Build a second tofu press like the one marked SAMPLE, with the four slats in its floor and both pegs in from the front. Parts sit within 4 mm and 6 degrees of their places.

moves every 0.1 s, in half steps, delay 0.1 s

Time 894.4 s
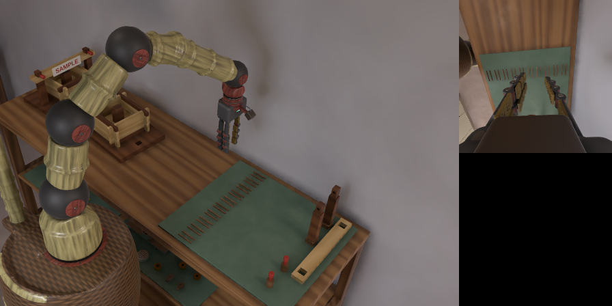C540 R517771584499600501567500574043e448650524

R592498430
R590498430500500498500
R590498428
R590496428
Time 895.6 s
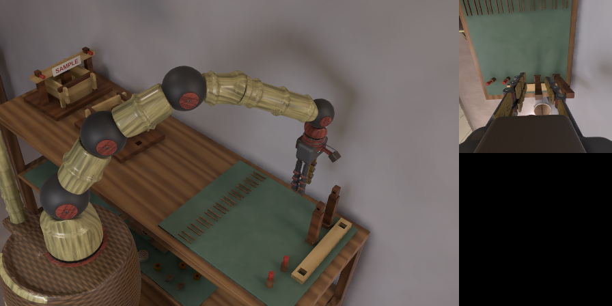C540 R576772539499600501566500575043e482668510

R551498457
R526500479
R505502493
hold
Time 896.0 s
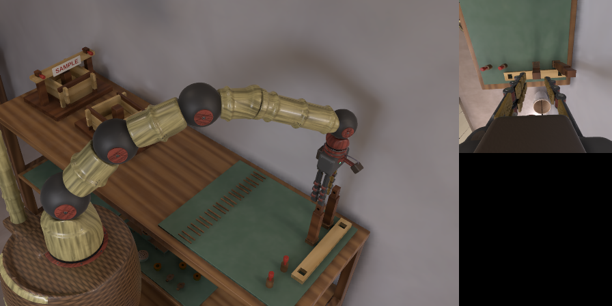C540 R589772529499600501566500575043e490675506

R494498501
hold
hold
hold
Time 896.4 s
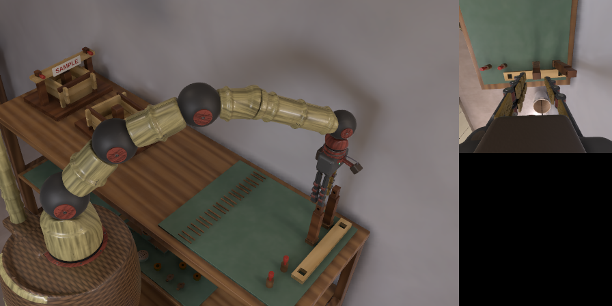C540 R588773529499600500566500575043e490675506

hold
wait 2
R496496502
R493496505
hold
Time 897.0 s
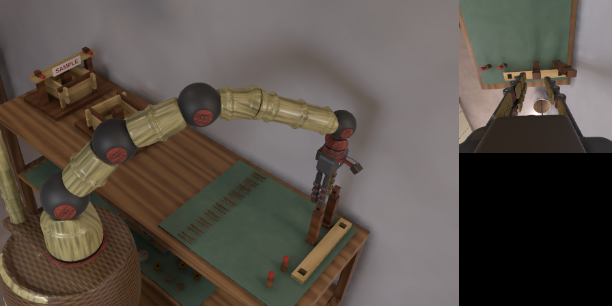C540 R589773530499600500566500575043e490675506

hold
hold
R498516500
R499536504500500498500
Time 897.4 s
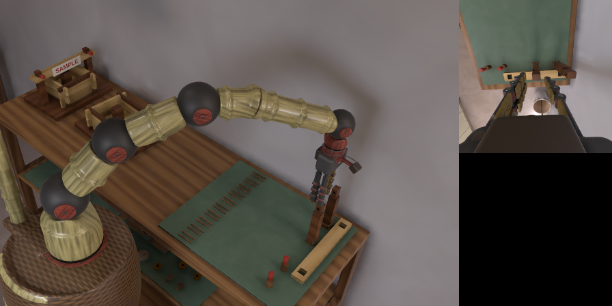C540 R588773530499600500566500575043e489675507

R499550504
R498546502
R496536499
R496524499
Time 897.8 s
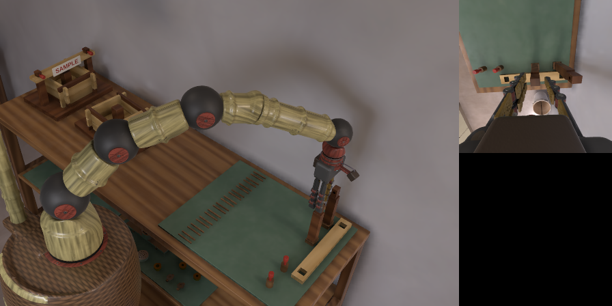C540 R588783531500600500566500575043e491678507

R496510499
hold
hold
R496496500500502500472
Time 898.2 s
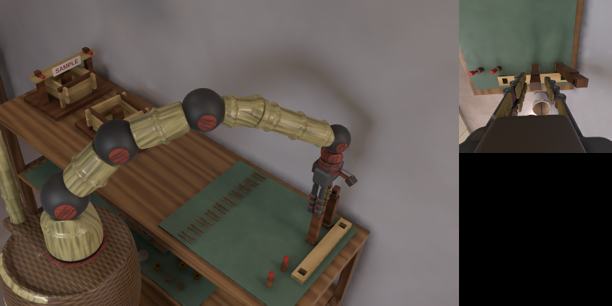C540 R588787531500600500566500575043e492680508

hold
hold
hold
hold
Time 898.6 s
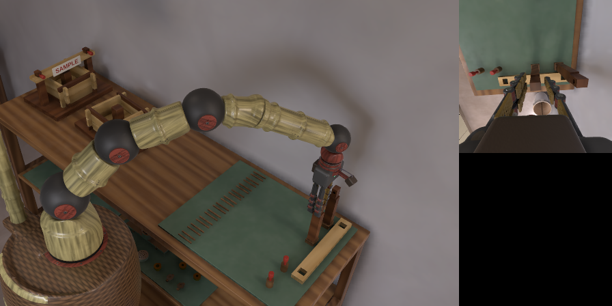C540 R588787531500600500566500575040e492680508

hold
hold
R498496498
hold
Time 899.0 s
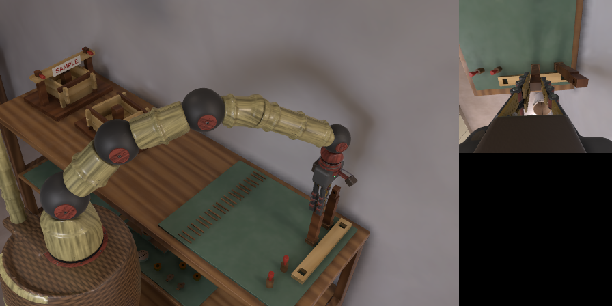C540 R588787531500600500566500575024e492680508

hold
hold
hold
R494464503
R487434508
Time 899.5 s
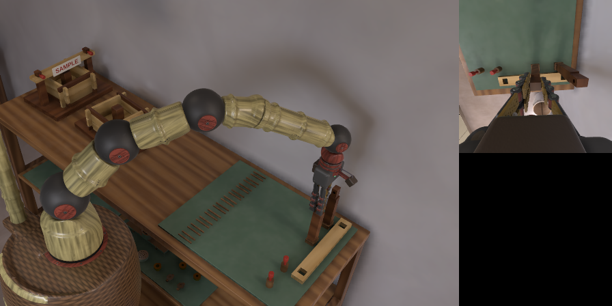C540 R588787531500600500566500575023e492680507

R459424529
R428440551
R411458566
R408472568
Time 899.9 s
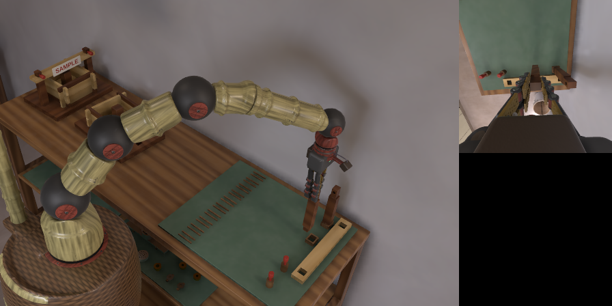C540 R581774537501600500566499575023e484670509

R408482570
R410484570500500502500
R408484570
R406484568
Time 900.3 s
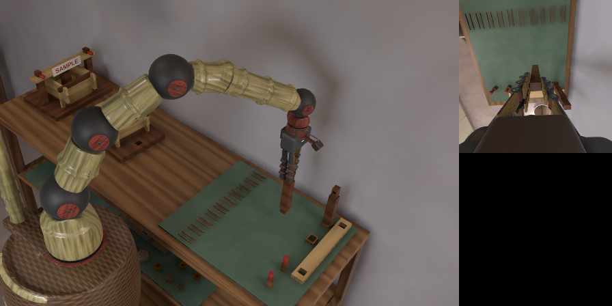C540 R562770552501600500566499575023e471660514

R406482570
R408482570
R408484570
R408484570500502502500
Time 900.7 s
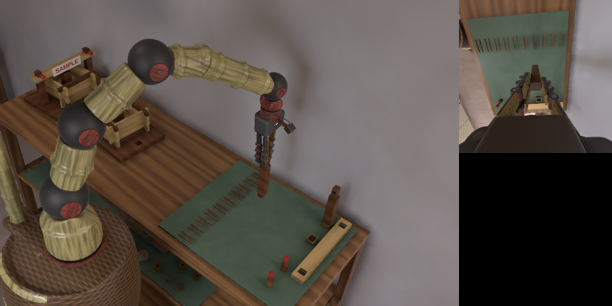C540 R542767567501600500566499575023e459653519

R408484570
R406484568
R408484568
R408484568
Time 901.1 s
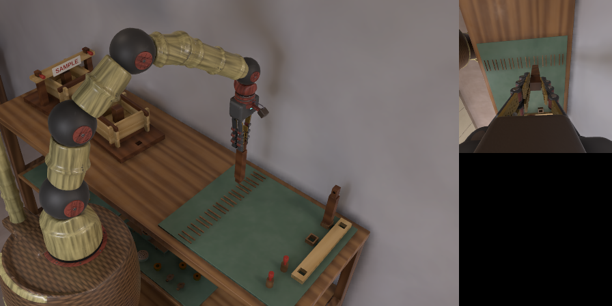C540 R522765582501600499567500574023e448649523

R408484570
R408484570
R410484568
R410484568502502502500
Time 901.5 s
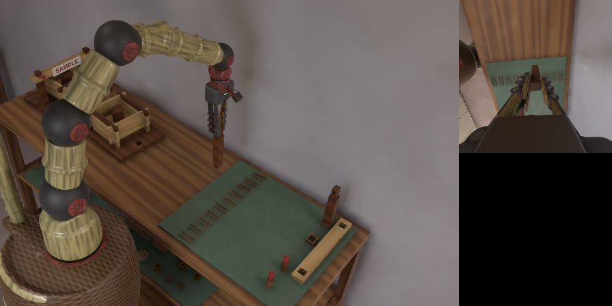C540 R503762597501600499567500574023e439646527

R410484568
R410482568
R412484568
R412484568
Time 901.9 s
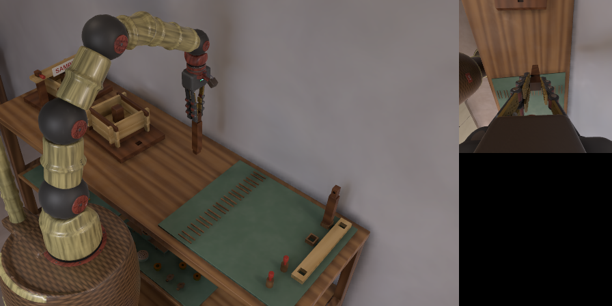C540 R483759612501600500568499573023e431646531

R412484568
R412484568
R409484566
R409484566
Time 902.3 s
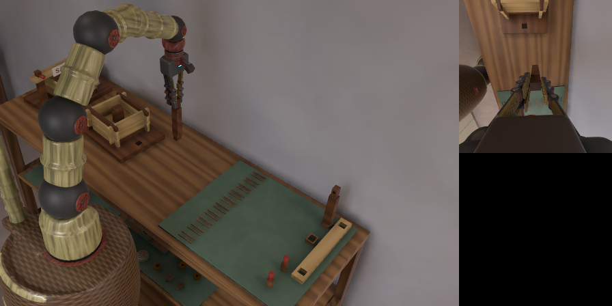C540 R464756627501600500568500573023e425647538

R409482566
R411484566
R411484566502502502500
R412484568
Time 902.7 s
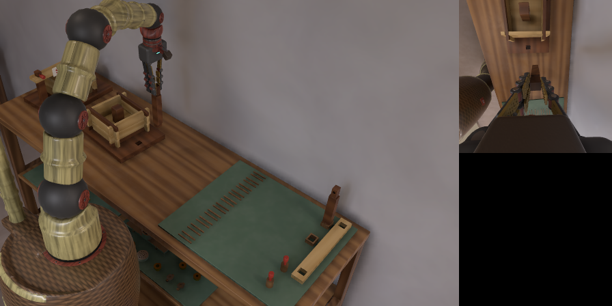C540 R444754642501600500568500573023e418650546

R411484566
R411484566
R409482566
R409484566
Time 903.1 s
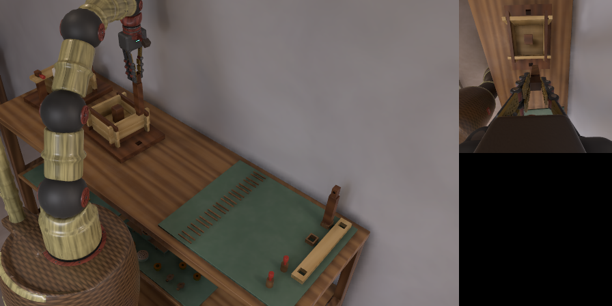C540 R425751657501600500569499573023e412655556

R411484566
R411484566
R411486566
R411492566
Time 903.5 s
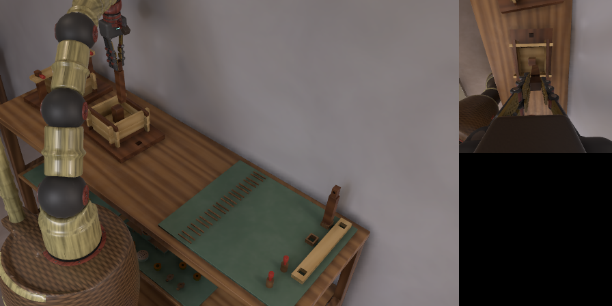C540 R405748673501600500569500573023e404664568

R413510563
R419532559
R435562546502502502500
R452584534
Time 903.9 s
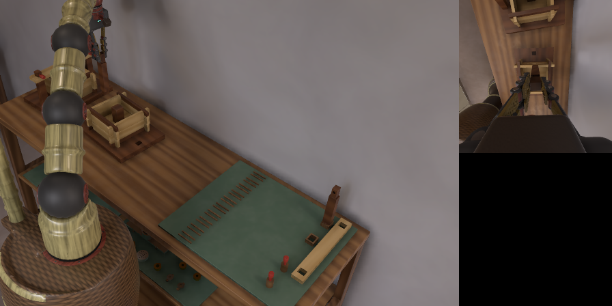C540 R386751687501600500569500573023e395681582

R470596520
R483596508
R494580499
R500558496
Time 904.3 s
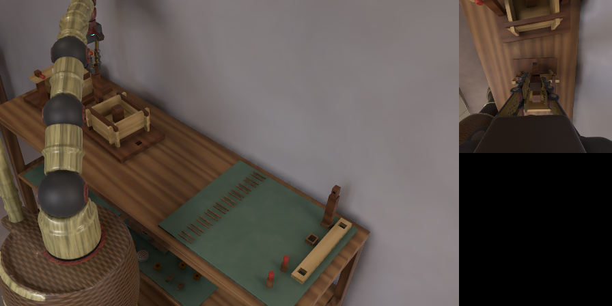C540 R378771694500600500569500572023e391694588

R501526496
R501508494
hold
hold
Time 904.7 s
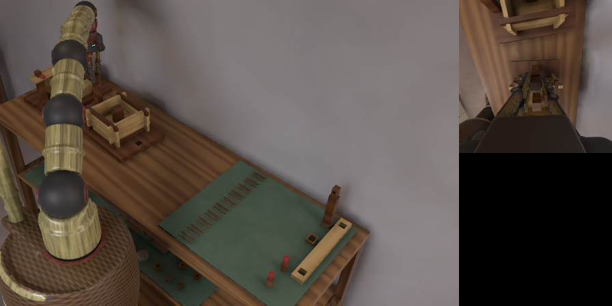C540 R378779694500600501569499572023e391696588

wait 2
R503496494
R505496491
R505494491
hold
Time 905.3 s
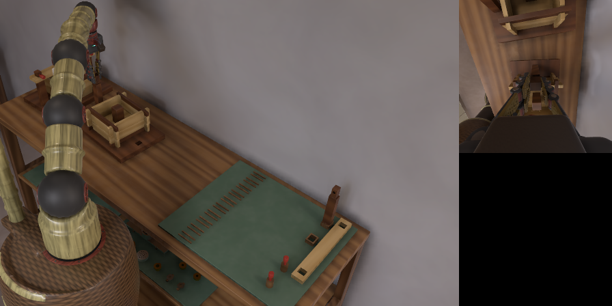C540 R379780693500600501569499572023e391696588

hold
hold
hold
hold
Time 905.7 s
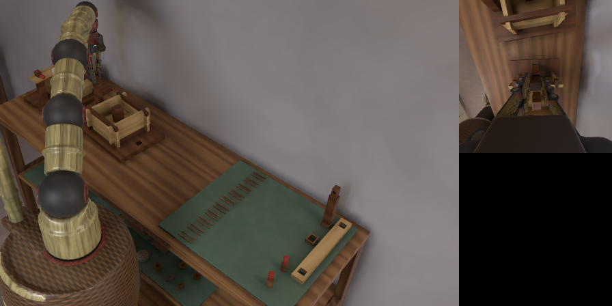C540 R379779693500600501569499572023e391695588

R501496494
hold
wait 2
R500500496
R500504496
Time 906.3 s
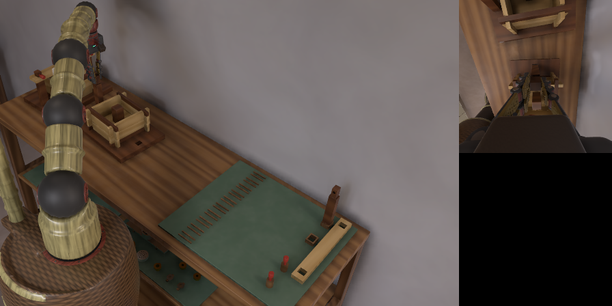C540 R379780693500600501569499572023e391695588

R500508496
R500508496
R499506494
R499506494
